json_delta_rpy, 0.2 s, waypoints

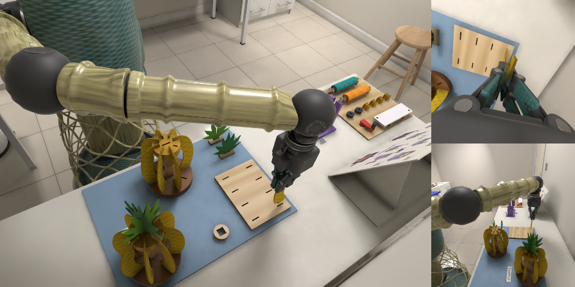R 747 377 153, 1 -1 -100, 98 21 0, 2. Camera 1047 52 760, -59 27 -76, 36 93 5

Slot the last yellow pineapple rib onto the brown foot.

{"arm": {"position": {"x": -12.5, "y": -14.5, "z": 10.8}, "rotation": {"roll": 0.0, "pitch": 0.0, "yaw": 12.6}, "grip": 0.00}}
